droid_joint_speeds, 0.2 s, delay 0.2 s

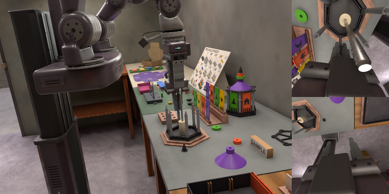R joints 8 0 37 117 0 27 -17, 333 -229 296, 0 0 -100, 14 -99 0, 52. L joints -20 47 27 104 -1 2 -63, 365 78 111, 0 0 -100, -99 -11 0, 10. Torso joints 859. Base. Camera 250 -988 475, -2 96 -27, 99 -1 -11

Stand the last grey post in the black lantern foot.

[0.00, 0.00, 0.00, 0.00, 0.00, 0.00, 0.00, 0.45, 0.00, 0.00, 0.00, 0.00, 0.00, 0.00, 0.00, 0.70, 0.000, 0.000, 0.000, 0.00]
